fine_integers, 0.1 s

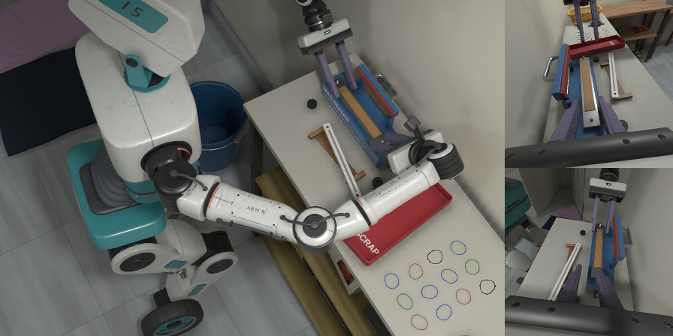R 547 -253 128, -10 69 -71, 99 14 0, 32. L 549 -49 75, 10 -76 -64, -99 -13 0, 42. Base. Camera -54 -969 1620, 17 45 -88, 93 -37 -1
54746,-25256,12792,-16270,-18655,-6644,3211,54852,-4895,7534,18235,-16003,8493,4237,0,0,0

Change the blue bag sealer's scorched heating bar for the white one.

54707,-25184,12874,-16222,-18622,-6720,3211,54915,-5015,7219,18237,-16020,8513,4237,8,-6,0
